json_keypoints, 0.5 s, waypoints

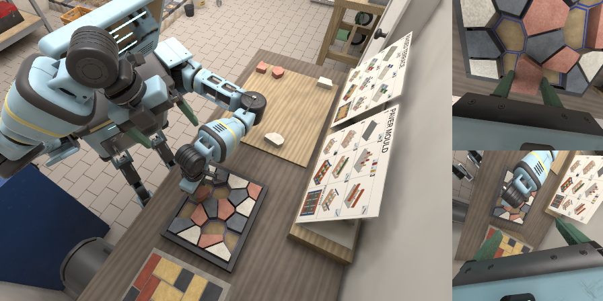R 471 12 495, 19 31 -93, 39 85 36, 110. L 444 56 92, 1 0 -100, 41 -91 0, 53. Base. Camera 819 -101 927, -44 34 -83, 62 78 -1
{"right": {"points": [447.7, -25.4, 607.1, 445.8, -43.3, 471.8, 496.1, 66.9, 519.0]}, "left": {"points": [443.2, 55.8, 212.5, 458.9, 22.2, 92.6, 429.1, 89.3, 92.4]}, "base": [0.0, 0.0, 0.000]}

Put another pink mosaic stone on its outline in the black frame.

{"left": {"points": [443.1, 56.2, 176.2, 456.8, 27.2, 56.3, 431.0, 85.3, 56.1]}, "base": [0.0, -0.1, 0.000]}
